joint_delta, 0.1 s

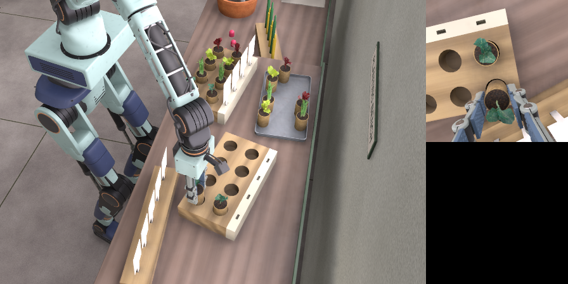R joints 28 46 -2 86 2 49 -30, 524 -277 95, 0 0 -100, -1 -100 0, 37. Torso joints 398. Camera 823 -858 1091, -25 58 -77, 92 40 0

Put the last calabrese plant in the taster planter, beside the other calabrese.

R498513499507498476502499
